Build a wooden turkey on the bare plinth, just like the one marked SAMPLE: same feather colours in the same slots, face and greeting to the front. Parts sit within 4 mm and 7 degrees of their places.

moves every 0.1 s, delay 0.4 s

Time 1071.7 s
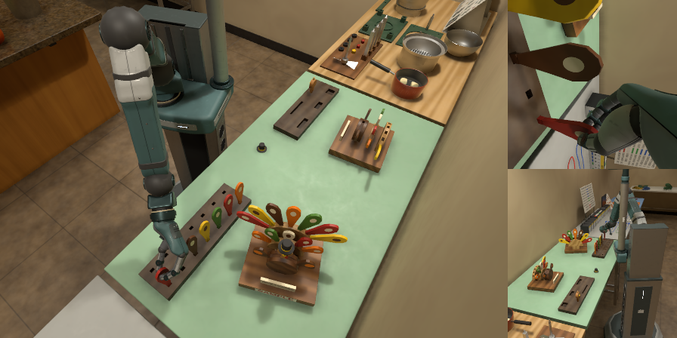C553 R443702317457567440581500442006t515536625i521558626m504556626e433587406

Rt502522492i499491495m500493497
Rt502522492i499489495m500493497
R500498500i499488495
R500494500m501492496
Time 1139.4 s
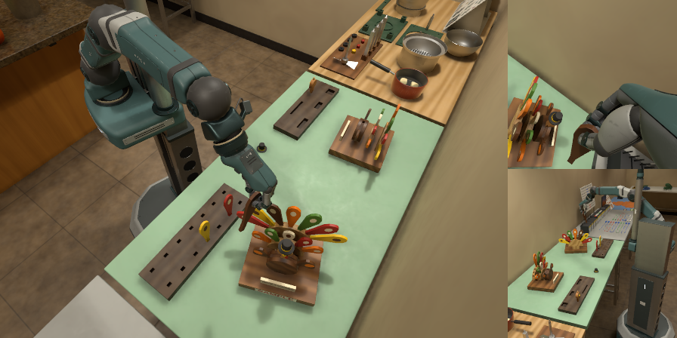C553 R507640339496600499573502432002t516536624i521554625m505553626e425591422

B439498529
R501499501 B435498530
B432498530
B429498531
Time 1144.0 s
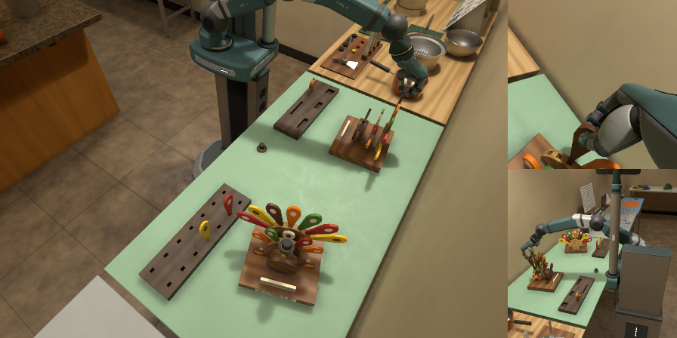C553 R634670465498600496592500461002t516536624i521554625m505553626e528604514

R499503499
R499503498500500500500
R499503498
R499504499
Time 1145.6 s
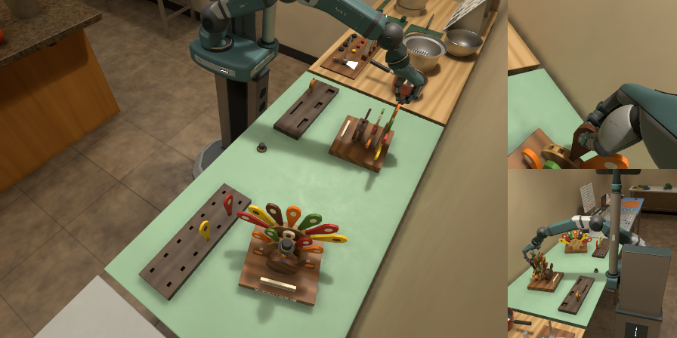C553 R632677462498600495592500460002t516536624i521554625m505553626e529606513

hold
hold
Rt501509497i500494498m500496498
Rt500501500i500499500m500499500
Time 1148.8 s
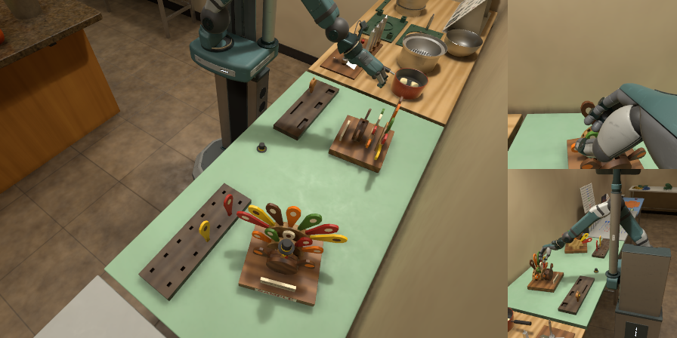C553 R611669481557579522543495410023t516528624i521566625m504565625e504577526

hold
R500500500500500500500
hold
hold
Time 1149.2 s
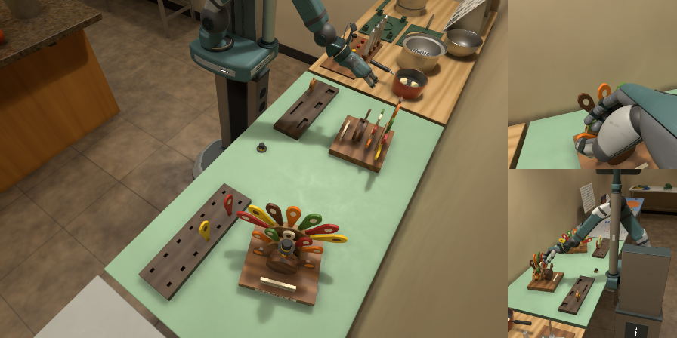C553 R607671484566571524535499406023t516528624i521566625m504565625e503576527

B502500499
B507500497
B514500493
B521500490
B529500487
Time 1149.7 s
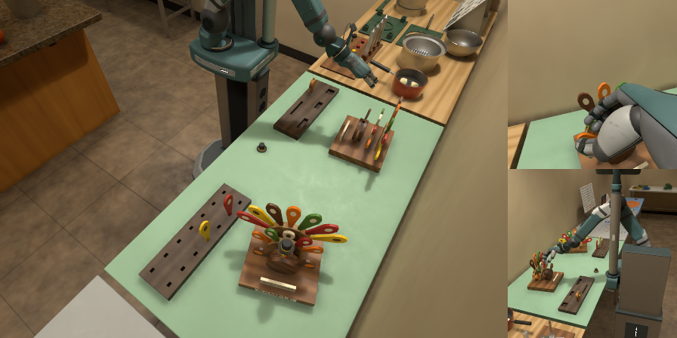C553 R607671484566571524535499406023t516528624i521566625m504565625e503576526

B536499483
B542499480
B548499478
R499500500 B554499476
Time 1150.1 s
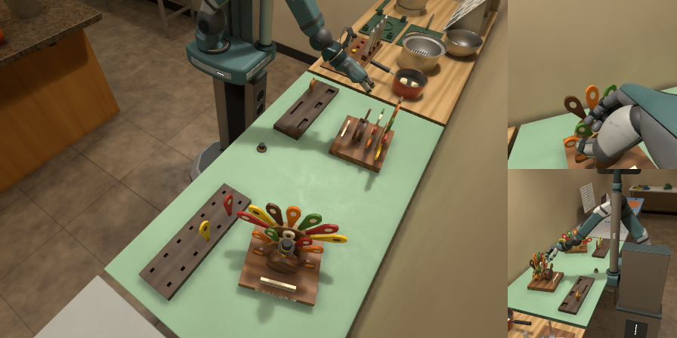C553 R600671473567571522532499405023t516528624i521566625m504565625e497576518

B559499473
B563498470
B566498468
B569498468
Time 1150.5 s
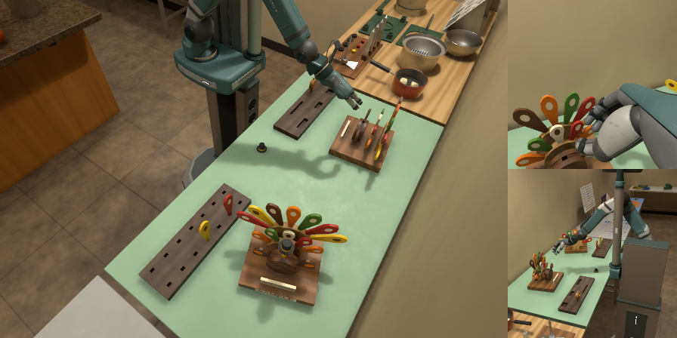C553 R583672448568571517525499403023t516528624i521566625m504565625e483576500

B571498468
B573498466
B573498465
B572497465
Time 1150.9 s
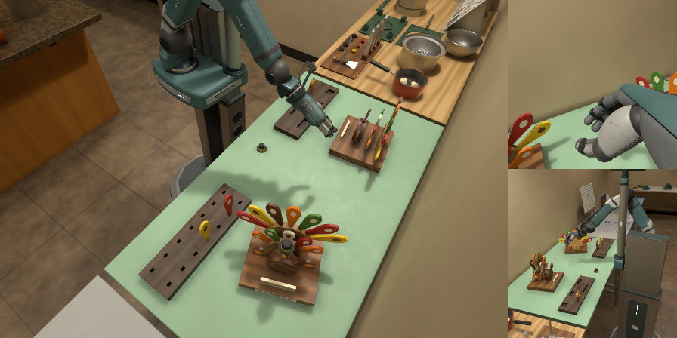C553 R555672415569571511516499401023t516528624i521566625m504565625e461576477

B571497466
B570498469
B567498470
B564498470
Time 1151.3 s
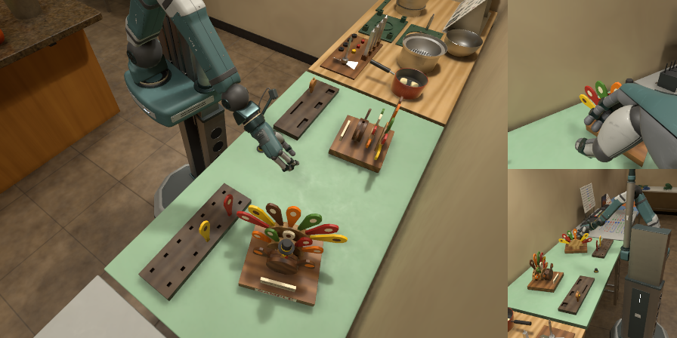C553 R521672382570571503506499400023t516528624i521566625m504565625e434576453

B559498472
B554498475
B548499478
B543499482
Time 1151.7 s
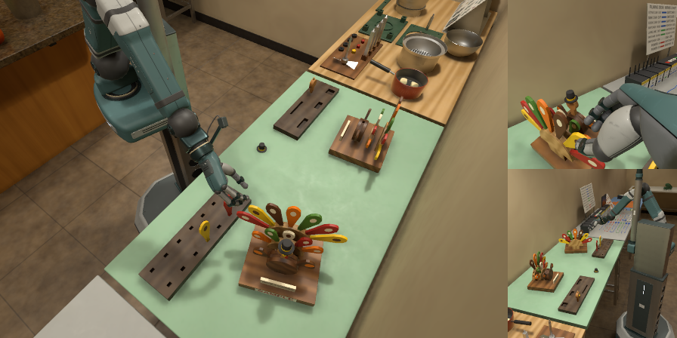C553 R486672354570571497496499400023t516528624i521566625m504565625e406576434

R501500501 B537499483
B530499486
B522499491
B515500494
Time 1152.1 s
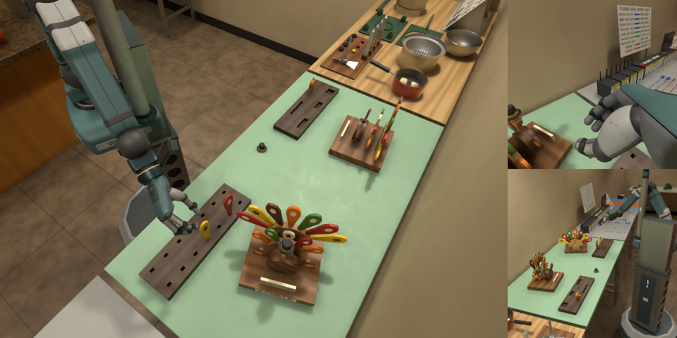C553 R460672337570571492490499401023t516528624i521566625m504565625e385576421

B508500496
B504500499
B507500505
B514500513
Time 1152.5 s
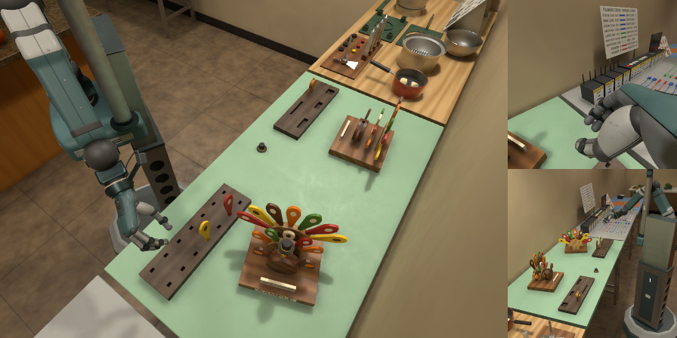C553 R447672329569571490487499401023t516528624i521566625m504565625e375576416

B521500521
B528500529
B535501537
R501500501 B542502545
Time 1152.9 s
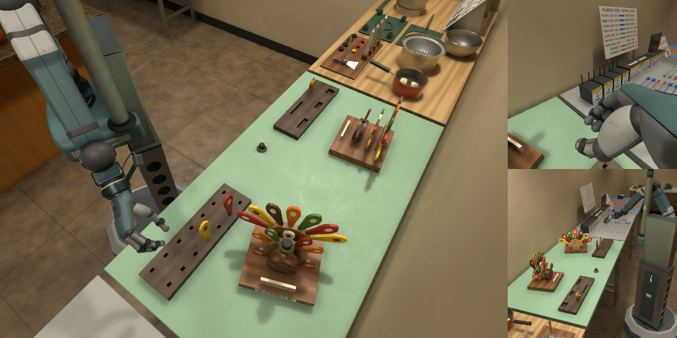C553 R446672329569571491488499401023t516528624i521566625m504565625e372576414

B548502549
B553502553
B558503559
B562504564
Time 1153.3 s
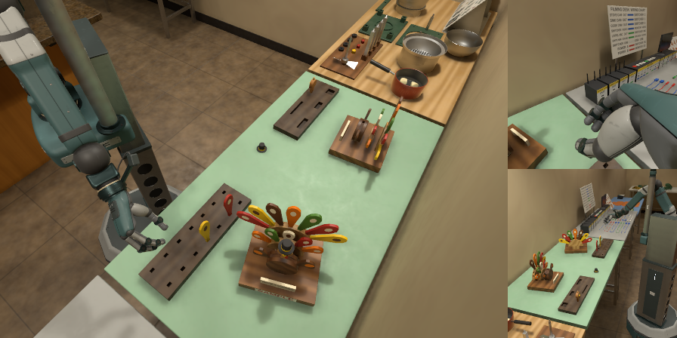C553 R446672331570571498498499400023t516528624i521566625m504565625e365576408

B566504566
B569505568
B571505570
B572505570
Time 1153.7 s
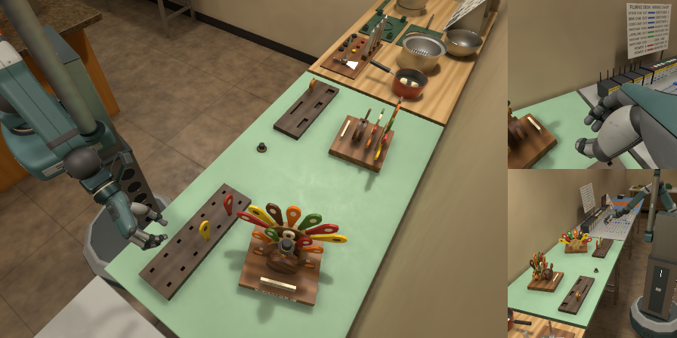C553 R446672333570571510515499401023t516528624i521566625m504565625e353576396

B573505570
B573505571
B573505571
B570505569
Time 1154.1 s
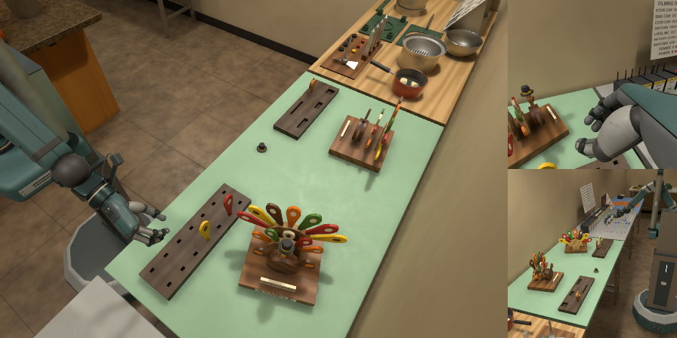C553 R445672337566571524535499406023t516528624i521566625m504565625e341576379

R501500501 B568505566
B566505562
B562504558
B558504555
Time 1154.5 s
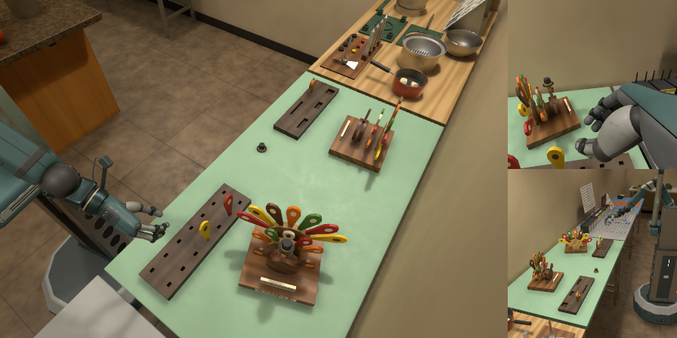C553 R443672340559571537554499416023t516528624i521566625m504565625e333576359

B553503550
B548503545
B542502539
R500500500 B536502534
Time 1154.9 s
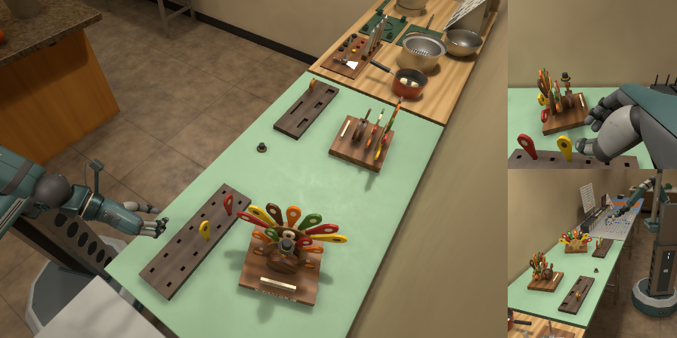C553 R442671342552571548569499427023t516528624i521566625m504565625e329576341

B529502527
B522501520
B514501512
R500499499 B507501507
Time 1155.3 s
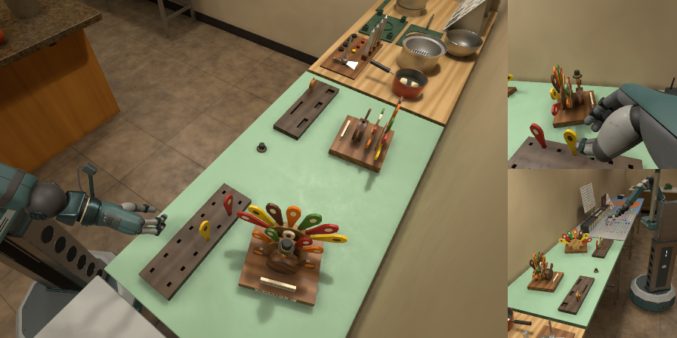C553 R440672343545571554577499436023t516528624i521566625m504565625e329576327

hold
hold
R502501500t499499500i500501500m500502500 B500500500
R515507501
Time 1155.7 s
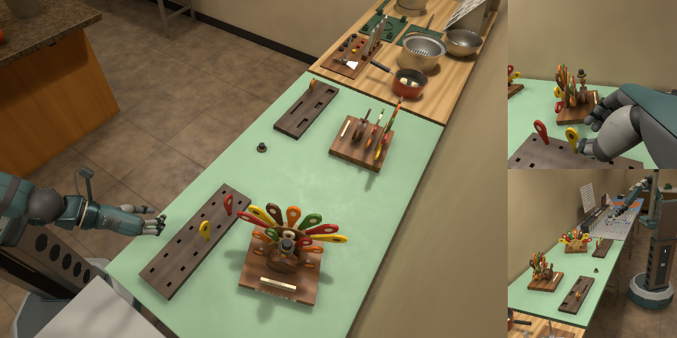C553 R440671342543571556580499440023t516528624i521566625m504565625e329576322

R529514502499499501500
R538521503498499501500
R540525504
R535530506499499500500
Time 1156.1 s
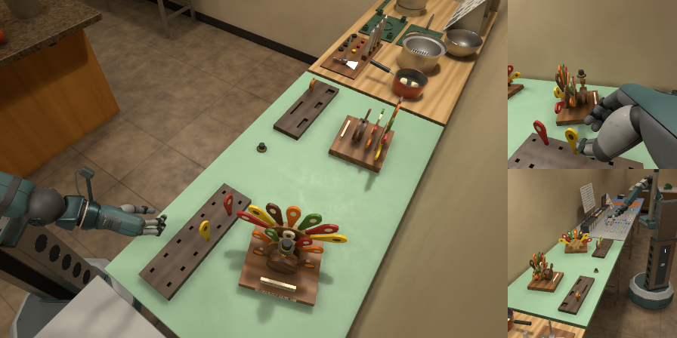C553 R442672342543571555580499440024t515527624i521566625m504567625e331578322

R529534508500499500500
R520535509
R513533509501499500500
R508528508
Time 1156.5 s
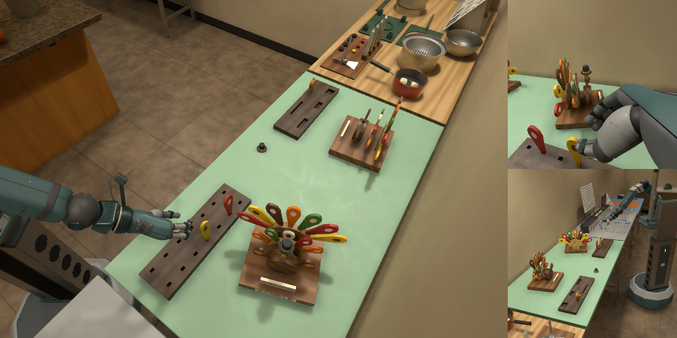C553 R458683344541573555581499441025t515527624i521567625m504567625e346590324

R505522506
R503512503
hold
hold
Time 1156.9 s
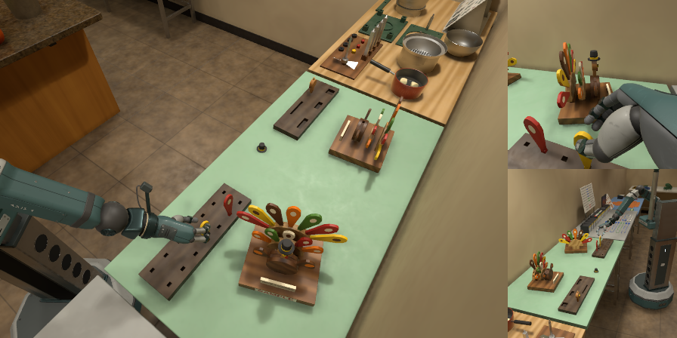C553 R465697349539573556582500442025t515527624i521567625m504567625e355602326

hold
Rt500505500i500495500m500496500
R499500500
R499500500i500494500m500496500
Rt500504500i500494500m500496500
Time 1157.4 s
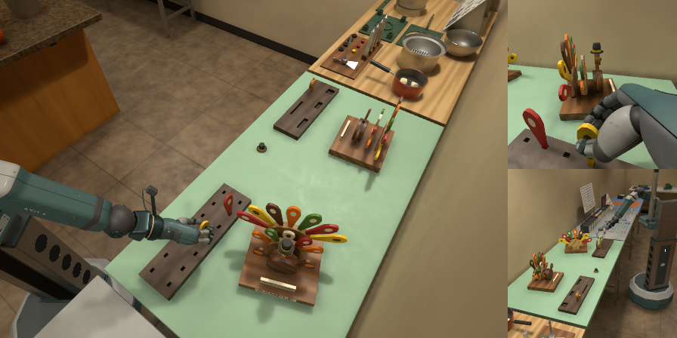C553 R466700350540573556582500442025t515527624i521567625m504567625e356604327

Rt500504500i500494500m500496500
Rt500504500i500494499m500496500
Rt500504500i500494499m500496500
Rt500504500i500495500m500496500
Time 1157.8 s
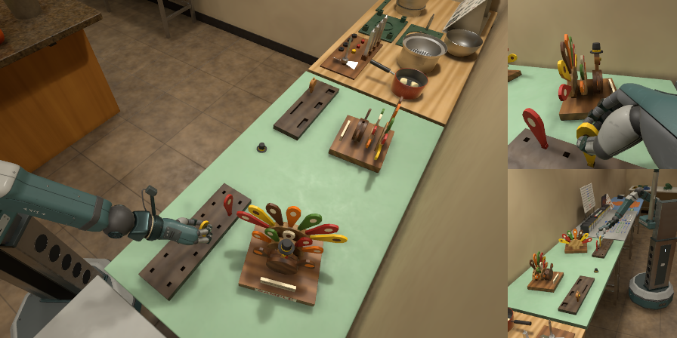C553 R466700350540573556582500442014t515532624i521560626m504562625e356604327

Rt500499500i500501500m500495500
Ri500501499m500495500
Rt501506498i500495498m500500499
Rt501516495i499490497m501499498
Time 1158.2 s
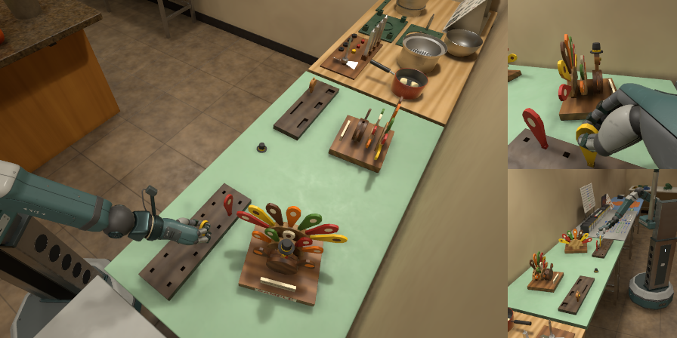C553 R466700350540573556582500442006t515535625i521555626m504557625e356604327

Rt502522493i499486496m501497498
Rt502521493i499486495m501494498
R500499500m500494497
R500496500i498485494
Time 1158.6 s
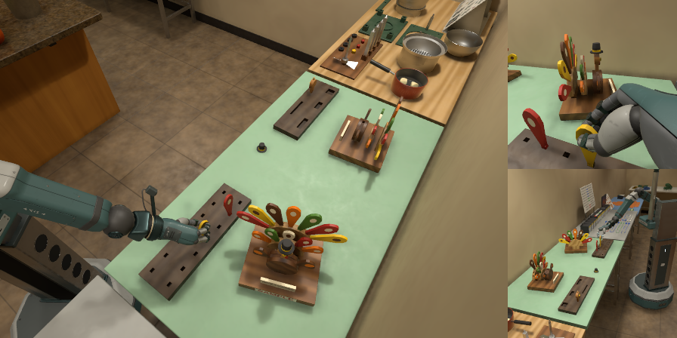C553 R466700350540573556582500442004t515536624i521554625m504556625e356604327

R500492500
R500486500
R499483500
R499481500
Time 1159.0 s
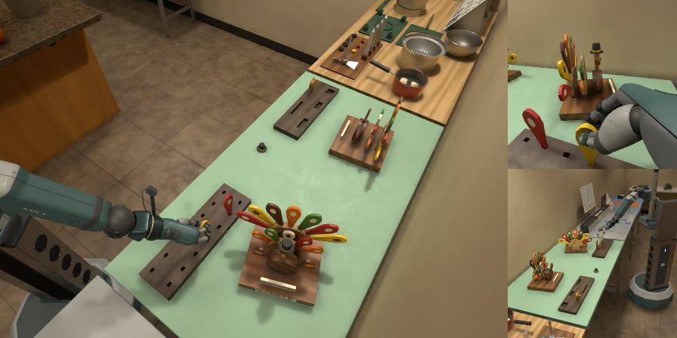C553 R466700350540573556582500442003t515537624i522554626m504556625e356604327

R500480500
R500487500
hold
hold
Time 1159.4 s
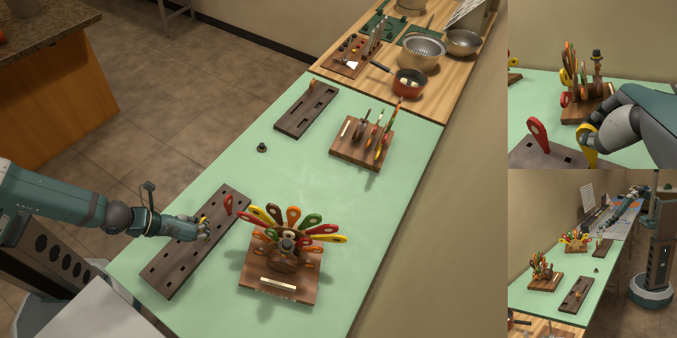C553 R466693350540573556582500442003t515537624i522554626m504556625e354600326

hold
hold
hold
hold
Rt504519492i498485493
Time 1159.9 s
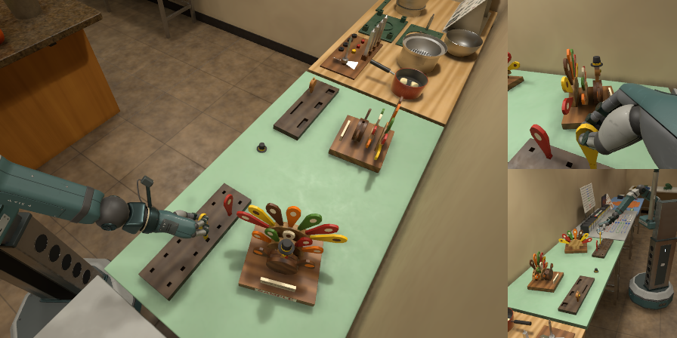C553 R466690349540573556582500442003t515537624i522554626m504556625e352598326

R499500501
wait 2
Ri500490496m500495498
hold
Rt504519493
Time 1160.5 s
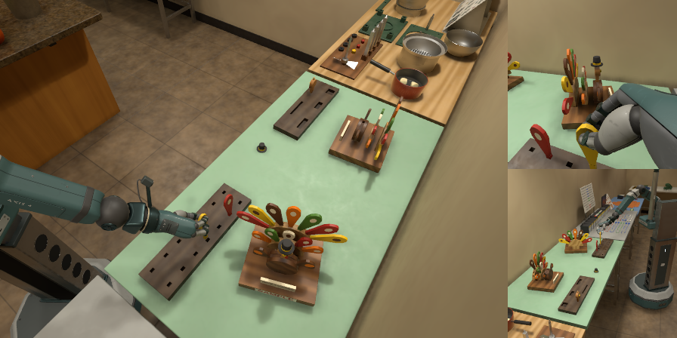C553 R466690350540573556582500442003t515537624i520554626m504556625e352598326

hold
hold
Ri499490497
hold
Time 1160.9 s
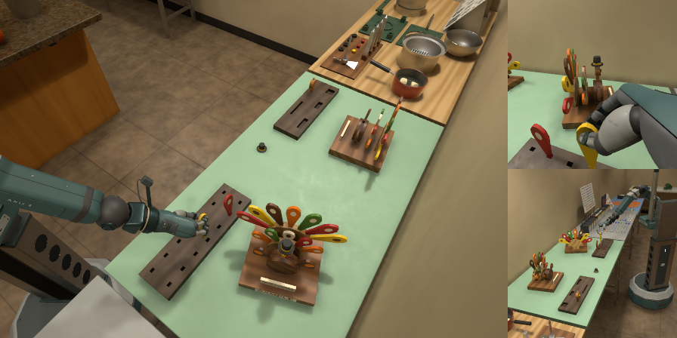C553 R466690350540573556582500442003t515538624i521555626m504556625e352598326

hold
hold
R500487499497498500500
R500474498493495500500
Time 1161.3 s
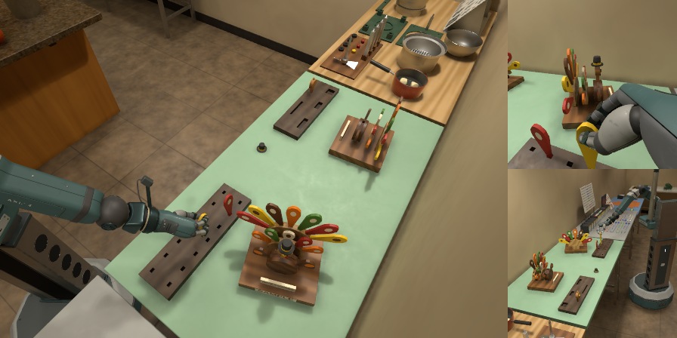C553 R466690350540573556582500442003t516539624i520556627m504556625e352598326

R499468498489493501500
R498469498487491502500
R498470498486490502500
R498470498486490501500
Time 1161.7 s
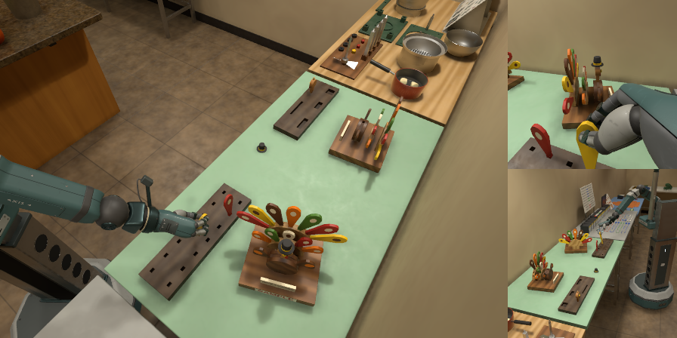C553 R466687349538574555583498444002t516539624i520557627m504556625e350595326

R497471498487490501500
R497472498487490502500
R497472498487489502500
R497472498487489501500
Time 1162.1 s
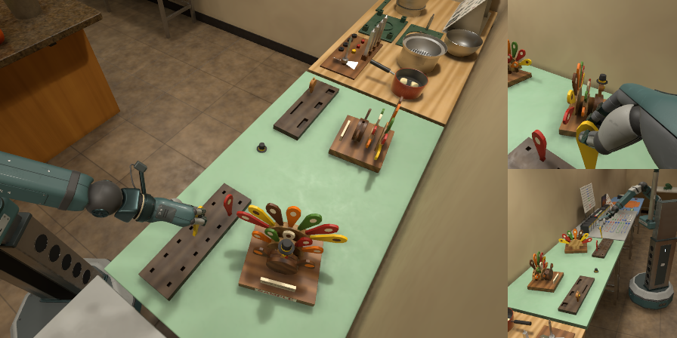C553 R465674348530585544590490457002t516539624i520557627m504556625e345590325

R497473499487489501500
R497474499488489502500
R497474499488489502500
R497474498488489501500
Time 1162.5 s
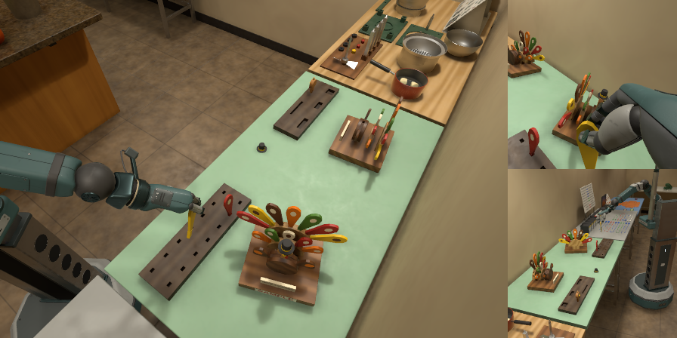C553 R463662346522593531596485474002t516539624i520557627m504556625e341586325

R497476498489490501500
R498480499491491501500
R499489500495495501500
hold
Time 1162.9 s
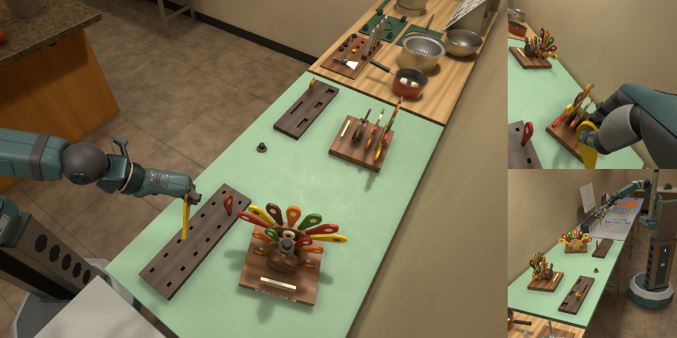C553 R462651345516597516599484493002t516539624i520557627m504556625e339584325

hold
R500499500500500500500
B496500496
B490500490
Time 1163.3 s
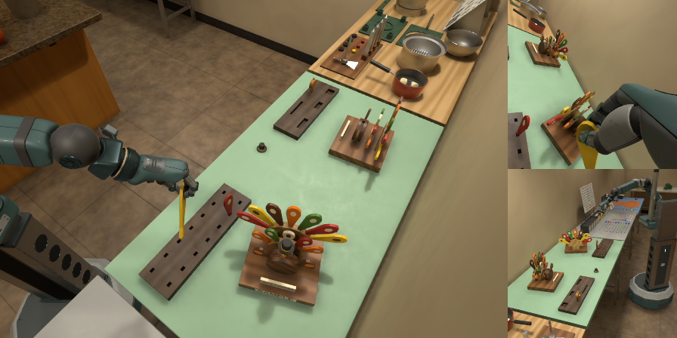C553 R461645344514599507599486505002t516539624i520557627m504556625e339583325

B482500483
B475501476
R500500500 B468501469
B461501464
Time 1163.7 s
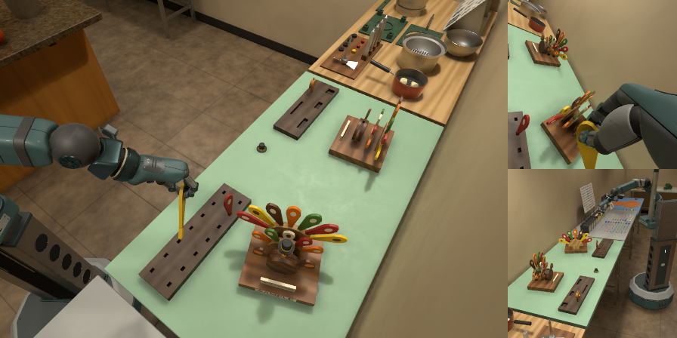C553 R461644343514599507599486504002t516539624i520557627m504556625e339583326

R500500500 B455502458
B449502450
B444503447
B439503442
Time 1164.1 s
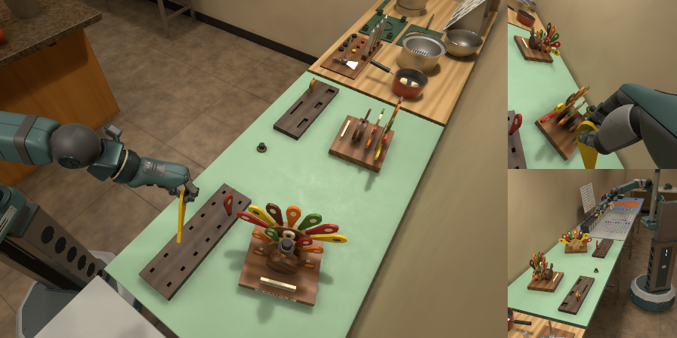C553 R462645341515599506599486495002t516539624i520557627m504556625e339583334

R500500500 B435504438
B432504435
B430504432
R500500500 B429505431
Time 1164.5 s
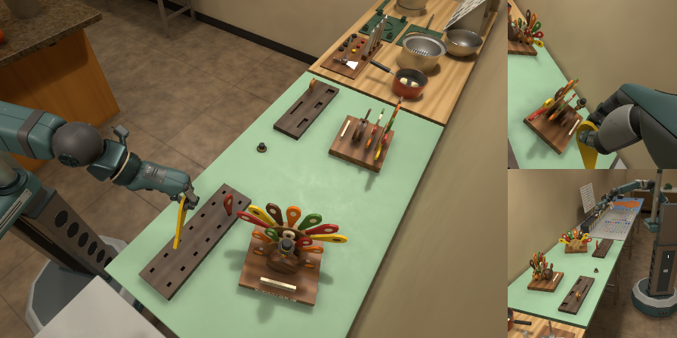C553 R464645336515599503597486479002t516539624i520557627m504556625e340583349

B427505429
B427505431
B428505432
B430505433
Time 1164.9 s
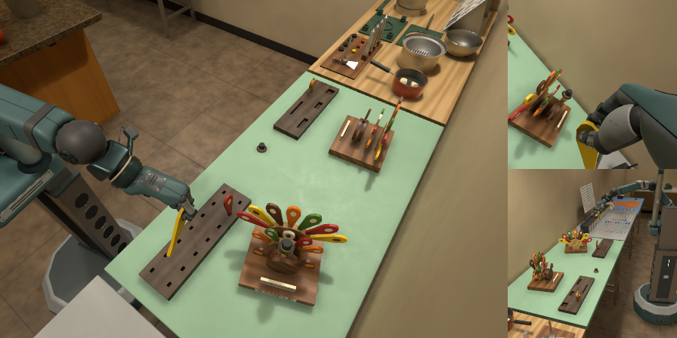C553 R464645329516599500590486460002t516539624i520557627m504556625e346583367

B432504435
B435504438
B438504441
B442504445
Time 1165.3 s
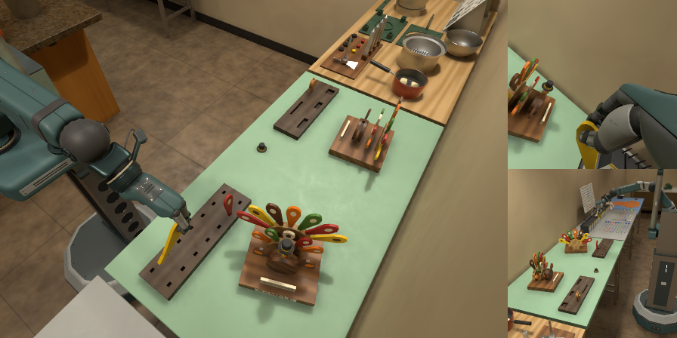C553 R463645323515599497580486442002t516539624i520557627m504556625e355583384

B448503451
B453503456
R500500500 B459502462
B466502469
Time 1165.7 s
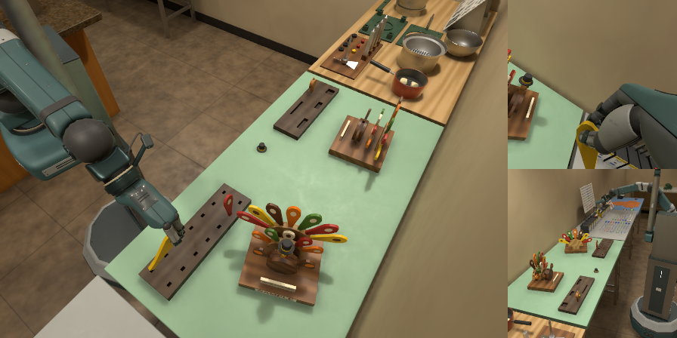C553 R461645317514599494568486428002t516539624i520557627m504556625e366583397

B473501476
R499499500 B480501483
R500499501 B487501489
hold
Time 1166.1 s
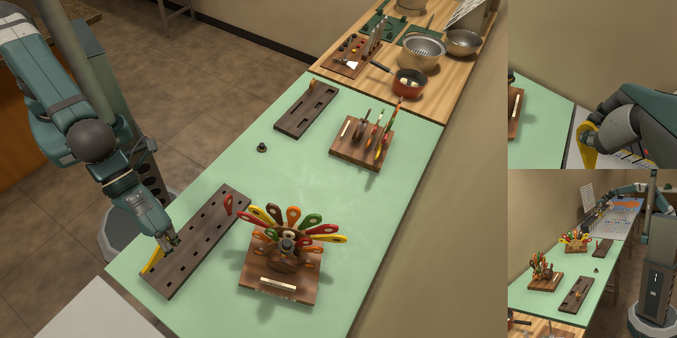C553 R459645314514599492559486420002t516539624i520557627m504556625e375583405

B496501500
B491501502
B483501507
B476500514
